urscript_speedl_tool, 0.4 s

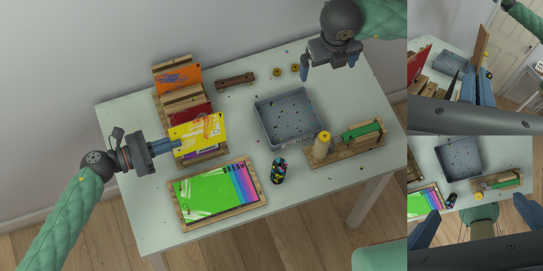R 245 1346 771, 0 100 0, 95 0 30, 110. L -124 1509 659, 94 1 33, 33 -25 -91, 2. Base. Camera 1708, -3 91 41, 100 4 0

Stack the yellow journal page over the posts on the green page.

speedl(in_tool([0.001, 0.000, 0.001, 0.00, 0.00, 0.00]), a=5) # right
rq_move(0) # right
speedl(in_tool([-0.062, 0.035, -0.012, 0.04, -0.05, -0.69]), a=5) # left
rq_move(255) # left
set_base([0.000, 0.000, 0.000])
